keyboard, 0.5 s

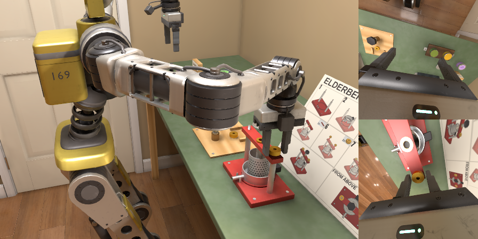R 230 460 704, 1 100 0, 99 -1 17, 38. L -37 323 1229, 0 100 0, -28 0 96, 110. Base. Camera 1417, -1 46 89, 100 3 0

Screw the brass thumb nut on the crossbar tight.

R> f1 q59
